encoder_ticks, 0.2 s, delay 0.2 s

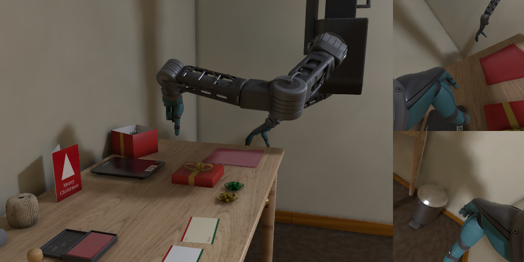R joints -36 55 -5 112 17 -33 40, 353 -395 624, 0 0 -100, 100 0 0, 96, tips 15 -12 123, 21 106 124, 4 106 125, -13 107 122. L joints 32 65 -22 89 101 -82 -61, 513 414 910, 1 0 -100, -34 94 0, 46, tips 15 -5 124, 15 -88 125, 6 -43 75, -10 -40 66. Torso joints 363. Base. Camera 56 1632 1222, 29 -92 -24, -95 -30 -1
1643,2672,1992,3324,2245,1670,2502,96,15,-12,123,21,106,124,4,106,125,-13,107,122,2411,2792,1796,3061,3195,1113,1356,46,15,-5,124,15,-88,125,6,-43,75,-10,-40,66,363,0,0,2048

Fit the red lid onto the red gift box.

1643,2673,1992,3323,2244,1669,2501,96,15,-12,123,21,106,124,4,106,125,-13,107,122,2204,2948,1859,3075,3374,1075,1040,45,15,-5,124,15,-88,125,6,-43,75,-10,-40,65,364,0,0,2048
